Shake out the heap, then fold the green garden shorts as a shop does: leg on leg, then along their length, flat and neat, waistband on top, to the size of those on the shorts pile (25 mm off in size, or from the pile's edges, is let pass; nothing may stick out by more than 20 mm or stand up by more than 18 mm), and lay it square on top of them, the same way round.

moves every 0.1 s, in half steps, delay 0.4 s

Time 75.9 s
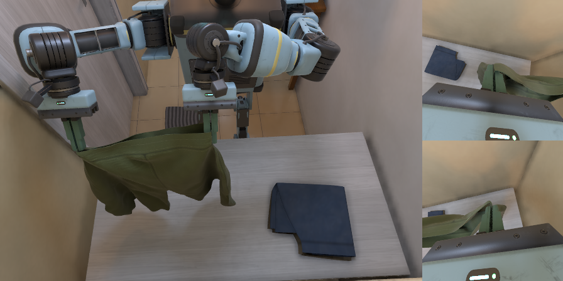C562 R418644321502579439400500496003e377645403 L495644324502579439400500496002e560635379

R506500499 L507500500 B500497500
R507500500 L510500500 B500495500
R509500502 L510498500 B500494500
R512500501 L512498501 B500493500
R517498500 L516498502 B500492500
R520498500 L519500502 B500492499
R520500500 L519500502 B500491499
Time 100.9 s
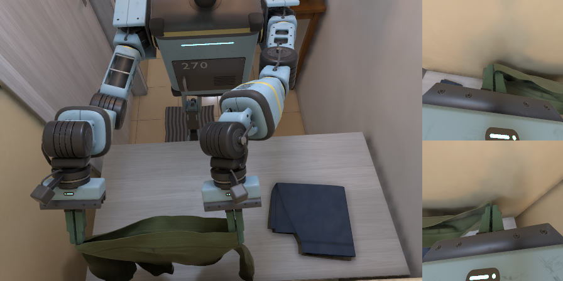C562 R425651271494567426401486495003e418670364 L509654271513566426401514495002e538641376

hold
hold
hold
hold
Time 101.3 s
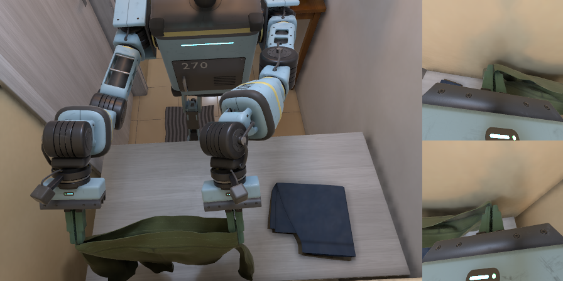C562 R425651271494567426401486495003e418670364 L509654271513566426401514495002e538641376

hold
hold
hold
hold
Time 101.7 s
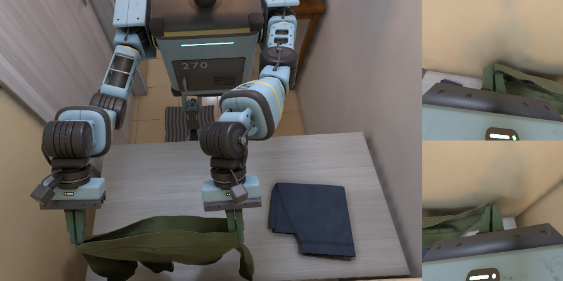C562 R425651271494567426401486495003e418670364 L509654271513566426401514495002e538641376

hold
hold
hold
R500518503 L499518502
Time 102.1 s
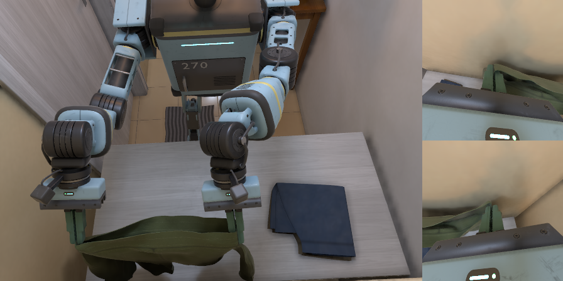C562 R425651271494567426401486495003e418670364 L509654271513566426401514495002e538641376

R499538504 L499536504
R499548504 L500548503
R500544507 L501546506e538508493
R496550525 L496548525
R493556545501500498500 L493552545
R492556554 L492556554503502500500
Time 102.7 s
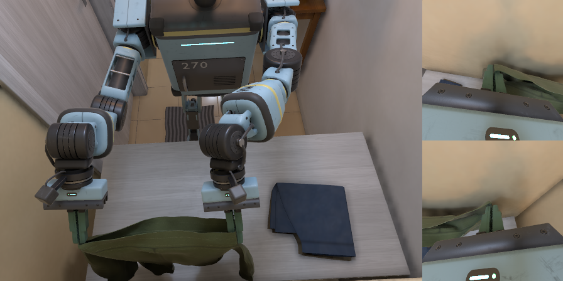C562 R425656272494567426401486495003e417675365 L509658272513566426401514495002e542643375

R493558552 L492558554
R491560551503502500500 L491560551
R491560551 L491560551502498501500
R492558554504500501500 L492558554504498501500e526508502
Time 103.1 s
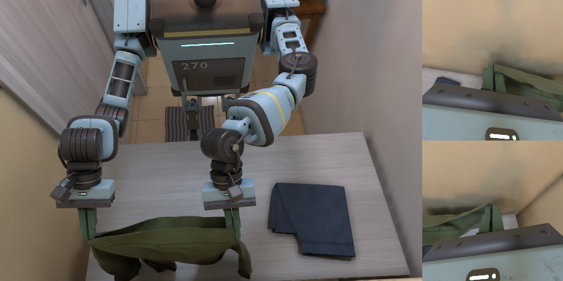C562 R424667277494567426401486495003e414688367 L508670277513566426401514495002e553644373

R492560557506500502500 L494560558507500500500e522506501
R493558560506500499500 L493560560507500500500
R493562560506502499500 L493562560507498500500
R492560557507502500500 L494560558506498499500
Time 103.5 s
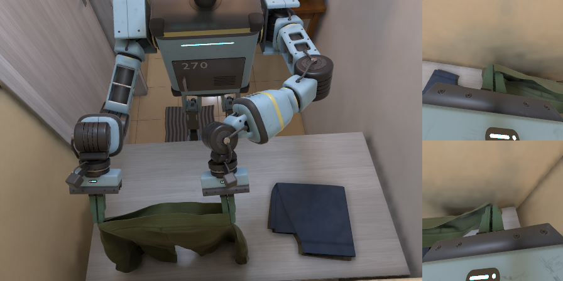C562 R423679288494567426401486496003e410704373 L506683288513567427401514495002e563648373

R494558558507500500500 L493560560506500499500
R494558558507500500500 L493560560507500500500e507516498
R493560560507502500500 L494558558507498500500e504516498
R493560560507502500500 L494560558507498500500e501520496
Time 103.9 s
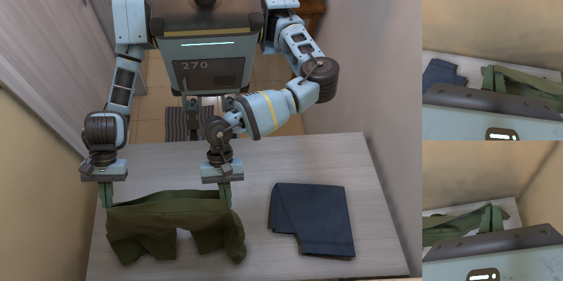C562 R421693301493570429401486496003e405717381 L505696301513570430401514495002e567650373

R492560557 L493562560507498500500e499524494
R492560557506500499500 L493560560e496526495
R493556560507500500500 L493560560506500499500e495528496
R493558560507502500500 L493560560507500500500e494530495
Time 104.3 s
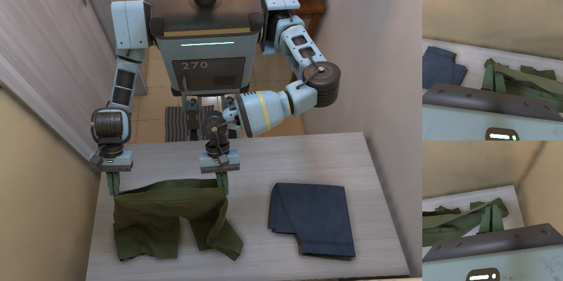C562 R420704312493573432401486495003e402727391 L504707313513573433401514496002e569654372

R492560557507502500500 L491560558507498500500e490530493
R493558555507500500500 L493558555509498502500e489532494
R493552552508500499500 L493552552509500502500e492530497
R494550551510502497500 L493552552509500502500e491530498
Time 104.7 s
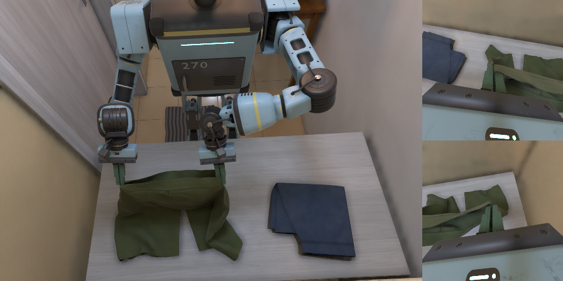C562 R418719327492576436401486495003e399737405 L502722327514576436401514496002e569660371

R494552551510502497500 L495556554510498503500e491534498
R494550551508502499500 L493552552510498503500e491534498
R493552552510502500500 L493552552510498503500e491536498
R493552552511500498500 L493552552508498503500e490538500
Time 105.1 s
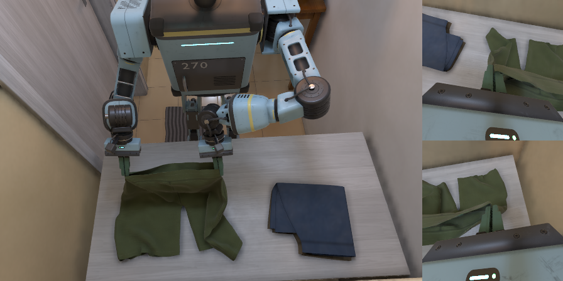C562 R416731339492580440401487495003e397743419 L500735340513580441401513496002e567667370

R495546546510500497500 L494548548508500503500e490536500
R495528529 L496530532506500502500e494520501
R500510510
hold
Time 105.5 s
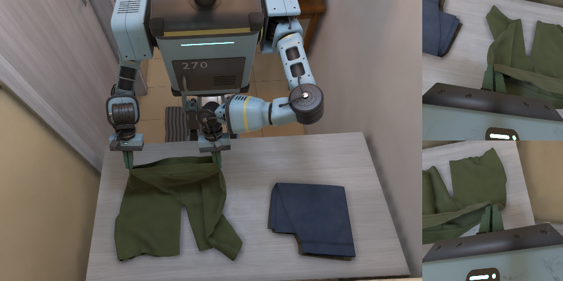C562 R415741349492583445401488496003e395747433 L499745350512584447401512496002e564675370

hold
R500500500 L500500500
hold
hold
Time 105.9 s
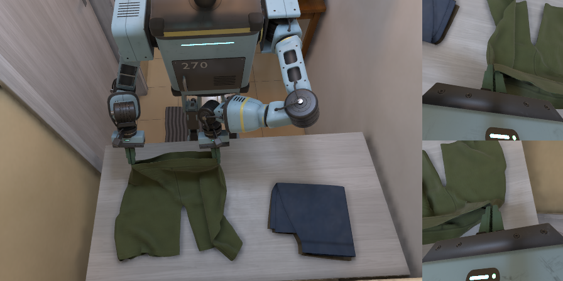C562 R414749357493586450401489495003e395748442 L498753358511586450401510496002e563679370

hold
hold
hold
hold
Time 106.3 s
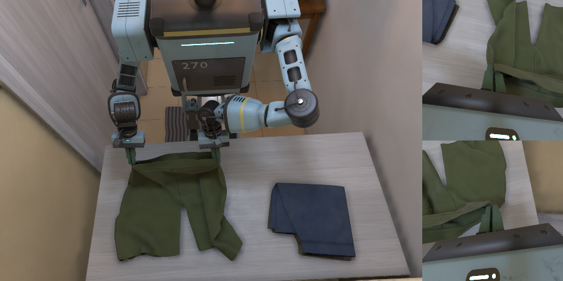C562 R414749357493586450401489495003e395748442 L498753358511586451401510496002e563679370

hold
hold
hold
hold
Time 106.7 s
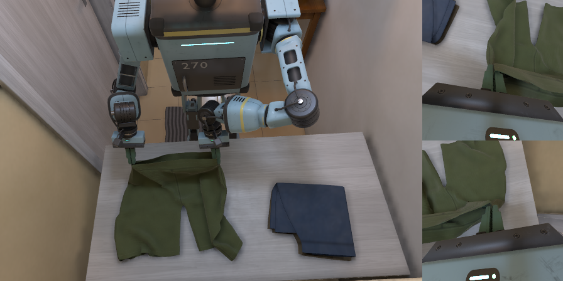C562 R414749357493586450401489495003e395748442 L498753358511586451401510496002e563679370

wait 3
B498500500
B489500500
B474500500
B461500500
B456500500
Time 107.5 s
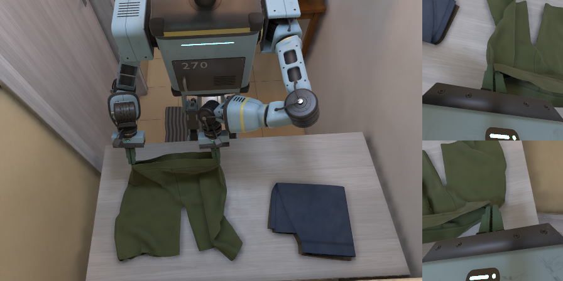C562 R414749357493586450401489495003e395748442 L498753358511586451401510496002e563679370

B462500500
B477500500
hold
hold
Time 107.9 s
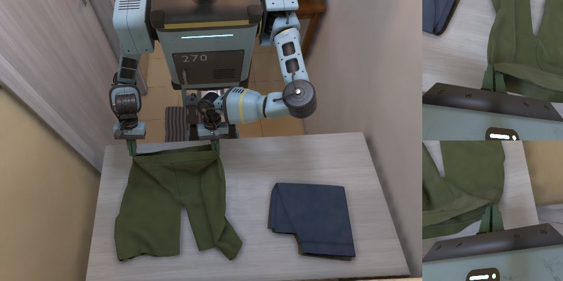C562 R414749369493586450401489495003e394748451 L498753370511586451401510496002e563679380

hold
hold
hold
hold
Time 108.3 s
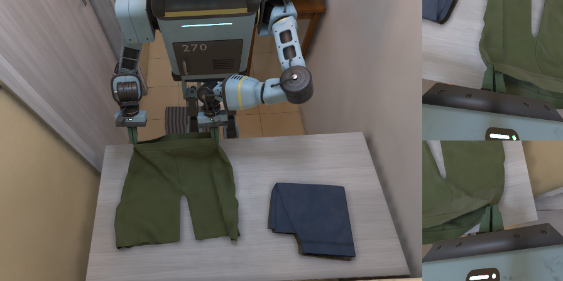C562 R413749378493586449401489495003e394748463 L497753380511586450401510496002e562679391

hold
hold
hold
R498520516503500500500 L498518516504500501500
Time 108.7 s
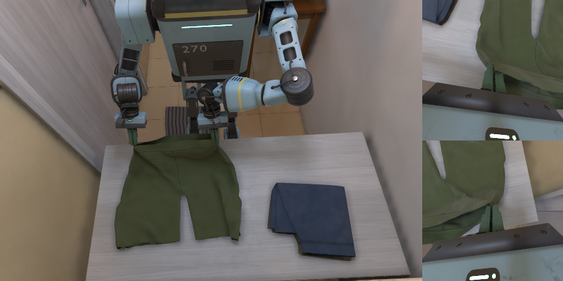C562 R413749377493586450401489495003e394748462 L497753379511586450401510496002e562679390

R496542532506500499500 L495538529509498502500
R494552538506502499500 L496548535512498501500
R495550536506502499500 L496546535512500501500
R495550536506500499500 L496546535512500501500
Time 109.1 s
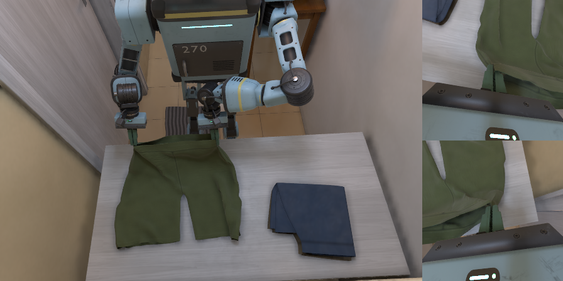C562 R413749377493586450401490495003e394748462 L497753379511586451401510496002e562679390

R495550536506500499500 L496544535512498504500e494528505
R493550535506500499500 L496544535512498504500e494526505
R493550535506500499500 L496544535512498501500
R496544532 L495538529
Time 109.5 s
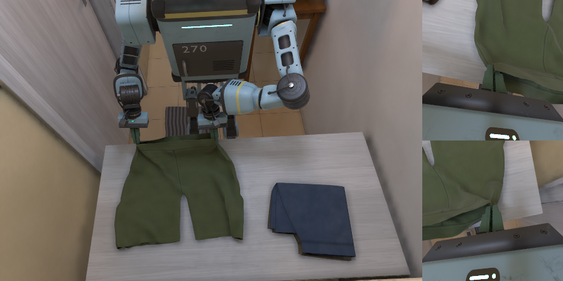C562 R412761385493589454401490495003e394748474 L496763387511590458401510496002e561686391

R497536528 L497532523
R496532525 L499530522
R496532525 L497530520
R496534525 L497530520
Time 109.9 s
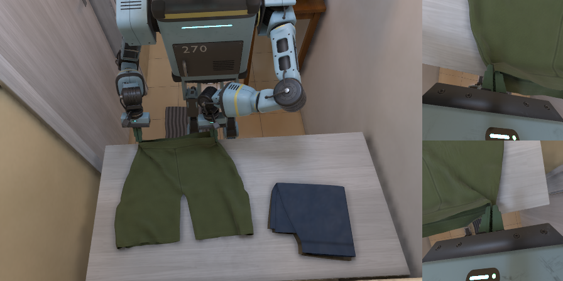C562 R411772393494590458401491495003e394746486 L496773394510594466401509495002e560693393

R496532525 L498528519
R496532525 L499528522e490516507
R497530523 L497528520
R498520516 L498518513
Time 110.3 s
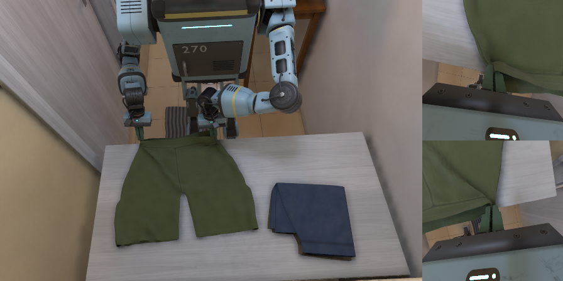C562 R410779399494590457401491495003e394744494 L495780398510594466401509495002e558699394

hold
R500500500
hold
hold
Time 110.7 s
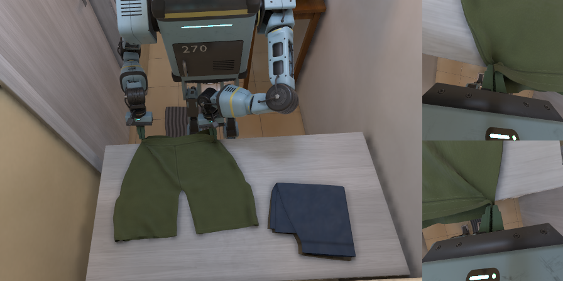C562 R410786404494590457401491495003e395741501 L495786403510594466401509495002e555703396

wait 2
R508500499 L506500499
R517500498 L512500501
R520502500 L514500501
R520502500 L513502500
R520502500 L513500500
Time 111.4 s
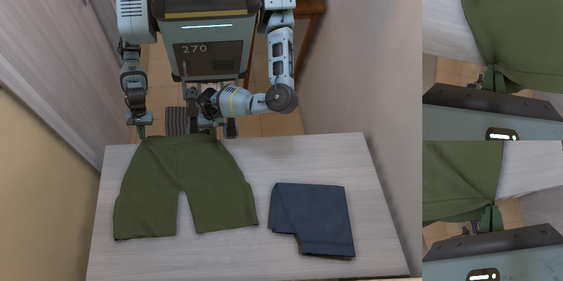C562 R410786404494590457401491495003e395741502 L495786403510594466401509495002e555704396

R518502499 L512500501
R513500500
hold
hold
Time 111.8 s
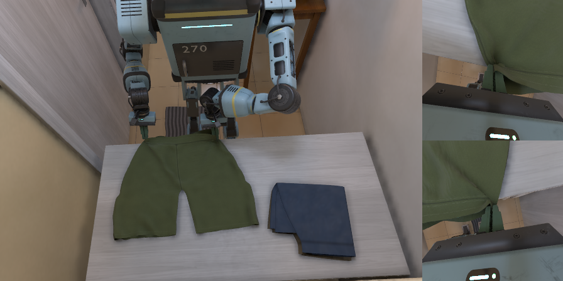C562 R414786404494590457401491495003e398742502 L497786403510594466401509495002e558703396

hold
R500502500500500500512
hold
hold
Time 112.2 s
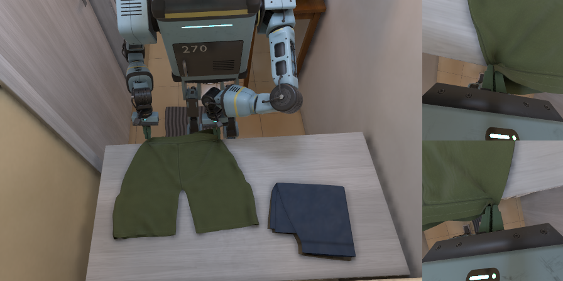C562 R416786404494590457401491495003e399743501 L499786403510594466401509495002e559703396

hold
hold
hold
hold
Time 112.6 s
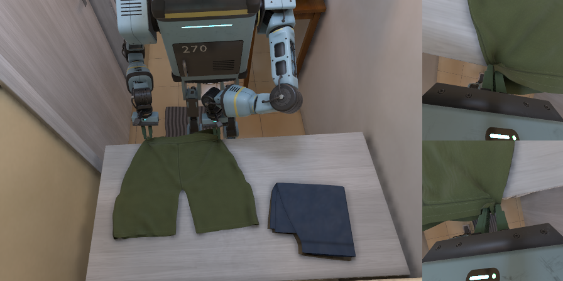C562 R416786404494590457401491495015e399743501 L499786403510594466401509495002e559703396

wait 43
R500494503
R501486508
R500480513
R501478516500502500497
R505472504502502497506
R513464480508500493500
R519458462510500490508
R520456457513500490500
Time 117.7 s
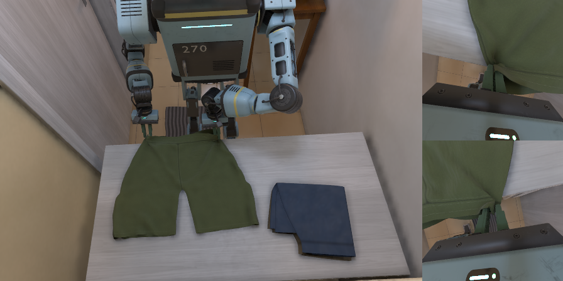C562 R416784405494590457401491495015e399742503 L499786403510594466401509495002e559703396

R526456452510500490504
R537456441500498493500
R545458434495496496504
R546458432494496498500
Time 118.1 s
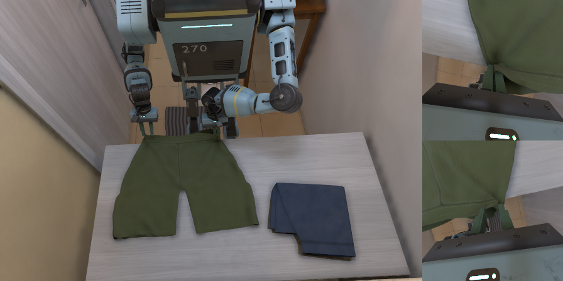C562 R418777403497592460400495495027e399745495 L499786403510593466401509495002e559703396

R548456433492498497504
R549456432492498497500
R548456431491496498504
R546456432494496498500
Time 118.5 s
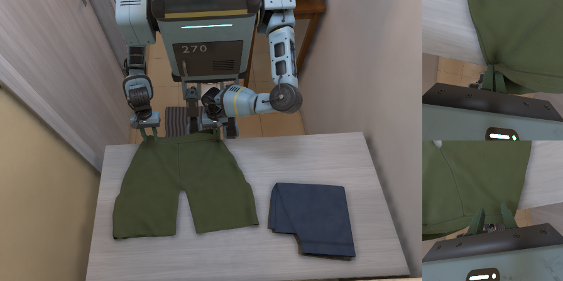C562 R426767390503593464400501494036e403751475 L499786403510594466401509495002e559703396

R550458437494498498503
R555462444494498498500
R560466447495496496500
R560466450497496498500
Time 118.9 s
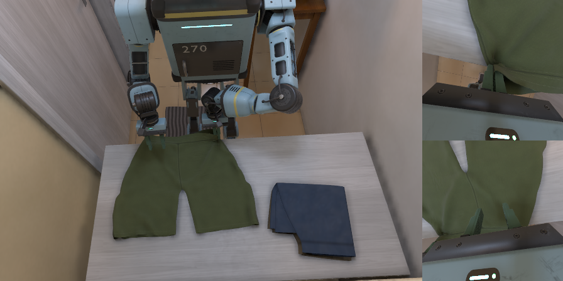C562 R437757375505591459400502492044e410752456 L499786403510594466401509495002e559703396

R560464450497496498505
R561464449497496498500
R561466449497498498503
R559466449495498496500
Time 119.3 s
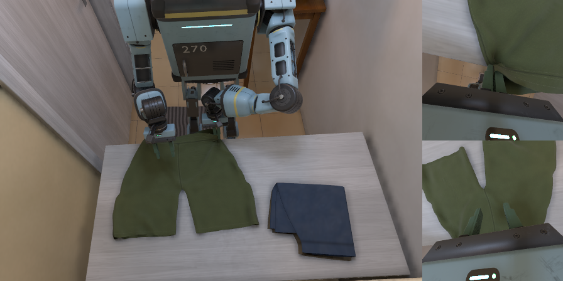C562 R449749362508589455401504490047e419749440 L499786403510594466401509495002e559703396

R560466450495496496503
R560464450497496498500
R560464450497496498500
R560466450496496499500
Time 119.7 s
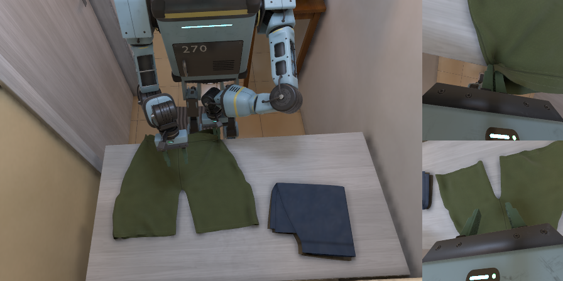C562 R462741351510588454401505487055e428744427 L499786403510594466401509495002e559703396

R546474462496498499500
R522486481
R504496495498500499503
hold
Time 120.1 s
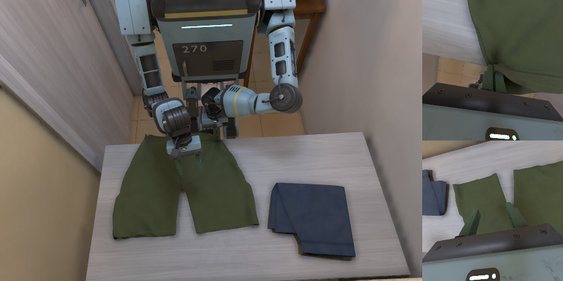C562 R475733340513587452401506484058e437736416 L499786403510594466401509495002e559703396

L501500498
hold
hold
hold
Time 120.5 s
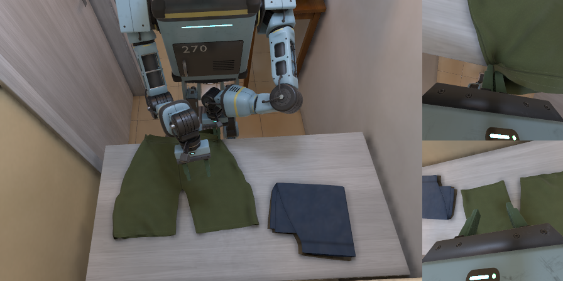C562 R481730334514586451402506484061e442731412 L499786403510594466401509495002e559703396

Re485498494
Re459490481
R500500500e442482471
Re436476469
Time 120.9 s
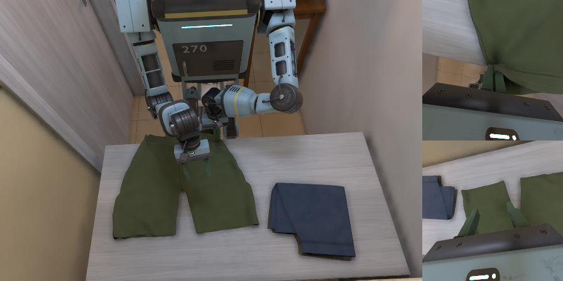C562 R481730334514586450402507483061e441731412 L499786403510594466401509495002e559703396

Re437472470
Re440466470
R502502501501498498500e445462471
Re446458472
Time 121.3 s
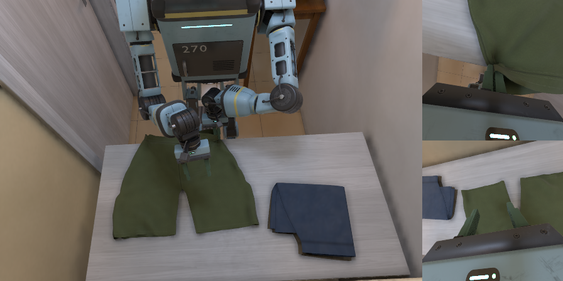C562 R481730334514586450402506484061e434729409 L499786403510594466401509495002e559703396

Re451452473
Re466464482
hold
hold
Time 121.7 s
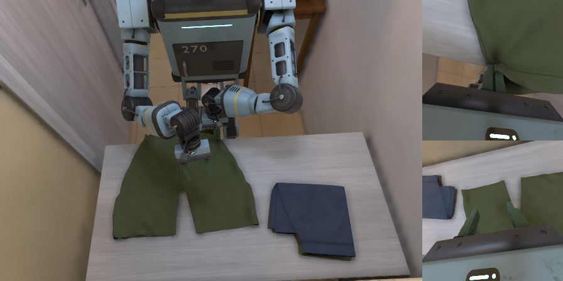C562 R481730334514586450402507483061e421722402 L499786403510594466401509495002e559703396

hold
R500502500
R500510500502500501500e504514501 L500498500
R500520500e508530499 Le500508487
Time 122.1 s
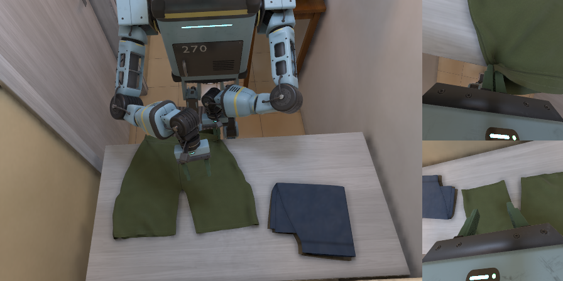C562 R481730334515586450402507483061e414715398 L499786403510594466401509495002e559703396

R500528500503500500500e510542497 L501498498e502516481
R500526500e509548494 Le503522480
R500528500e510552493 Le504528478
R500532500e512558491 Le503534477
R500534500e512560491 Le501536476
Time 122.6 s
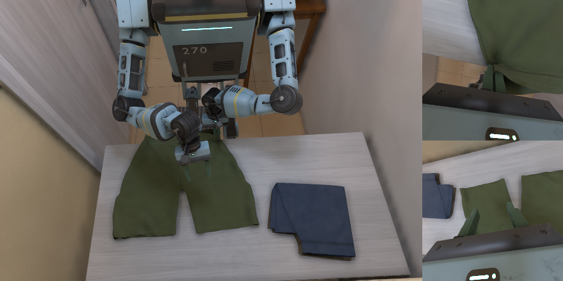C562 R481734335514586452402507483061e415719398 L499786403510594466401509495002e559704395

R500534500e513562490 Le500538477
R500534500e514562491 L500498500e500540477
R498536499e513560492 Le499540479
R500536500e513558492 Le497538480
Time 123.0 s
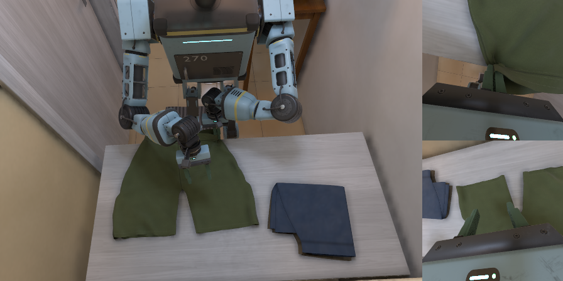C562 R481741335515587452402507483061e417730397 L499786403510594466400509495002e560710390

R501534498e514556495 L500500500e496536482
R501532498e514552495 Le496534485
R500528500e511546498 Le497528488
R500524500497502500500e512540501 L499502502e497524490
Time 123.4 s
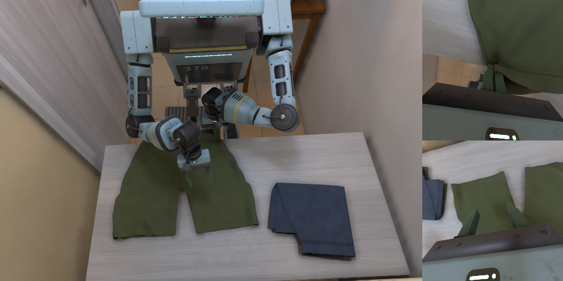C562 R481750335515587452402507483061e419744396 L499785403510594466400509495002e560719386

R498520499e510534503 Le498520493
R498518499e510528503 Le499516494
R501512498e510520503 L500502500
Re510512503
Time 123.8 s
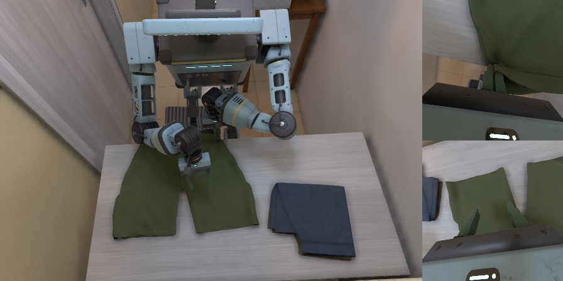C562 R481756335515586452402507483061e422755395 L499785403510594466400509495002e559726382

R500500500
hold
hold
hold
